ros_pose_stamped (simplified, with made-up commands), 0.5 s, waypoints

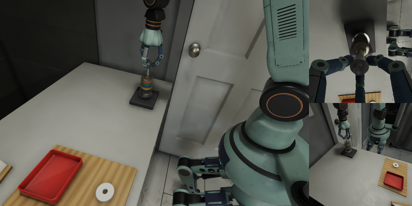R 427 -172 203, 1 1 -100, -79 61 0, 26, tips 0 -24 146, 17 11 146, -17 9 145. Base. Camera 282 487 521, 11 -78 -62, -96 -23 13
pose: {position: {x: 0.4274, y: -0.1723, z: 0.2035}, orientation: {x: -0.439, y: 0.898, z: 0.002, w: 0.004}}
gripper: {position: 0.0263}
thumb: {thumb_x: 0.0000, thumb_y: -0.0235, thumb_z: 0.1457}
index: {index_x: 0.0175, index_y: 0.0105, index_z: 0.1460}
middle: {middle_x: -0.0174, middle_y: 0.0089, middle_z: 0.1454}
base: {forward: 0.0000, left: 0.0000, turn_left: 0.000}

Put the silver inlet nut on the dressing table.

pose: {position: {x: 0.4745, y: -0.0755, z: 0.2210}, orientation: {x: -0.439, y: 0.898, z: 0.002, w: 0.003}}
gripper: {position: 0.0117}
thumb: {thumb_x: 0.0000, thumb_y: -0.0119, thumb_z: 0.1410}
index: {index_x: 0.0034, index_y: -0.0014, index_z: 0.1381}
middle: {middle_x: -0.0054, middle_y: 0.0017, middle_z: 0.1394}
base: {forward: -0.0005, left: 0.0001, turn_left: 0.000}
